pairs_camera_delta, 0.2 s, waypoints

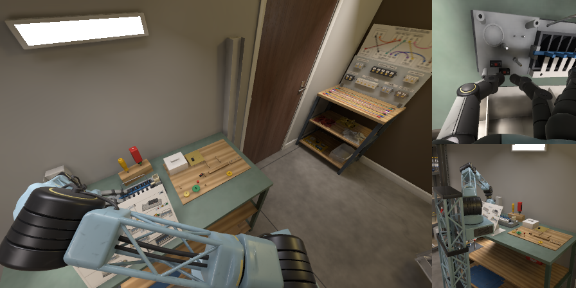R -570 347 848, 12 66 74, 82 -49 30, 10, tips 0 -11 175, 30 125 156, 0 22 179, -30 127 155. Base. Camera 928, 0 -73 -69

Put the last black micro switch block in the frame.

position x=+0 y=-2 z=-2 rotation rx=-0.7 ry=+0.0 rz=+0.6 grip=+1 thumb thumb_x=+0 thumb_y=+0 thumb_z=+0 middle middle_x=+0 middle_y=+0 middle_z=+0 ring ring_x=+0 ring_y=+1 ring_z=-1 | base forward=+0 left=+0 turn_left=+0.0
